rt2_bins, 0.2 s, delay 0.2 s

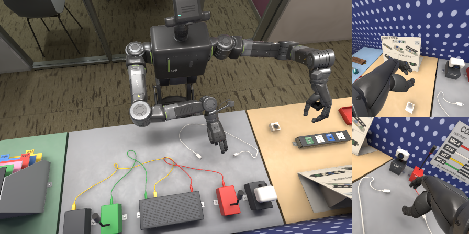R 487 149 933, 20 25 -95, 98 3 21, 65, tips 15 15 124, 21 94 125, 4 96 125, -9 33 68, -19 34 60. L 475 476 1135, 28 -33 -90, -77 -64 0, 23, tips 17 -47 122, 21 -85 126, 3 -85 125, -9 -33 67, -19 -34 60. Base. Camera 768 -137 1851, -44 8 -90, 14 99 2

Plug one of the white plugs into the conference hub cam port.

0 131 113 124 125 128 100 85 128 128 128 128 128 128 128 128 128 128 128 128 128 128 128 128 128 128 128 128 128 194 128 128 128 128 128 128 128 128 128 128 128 128 128 128 128 128 128 128
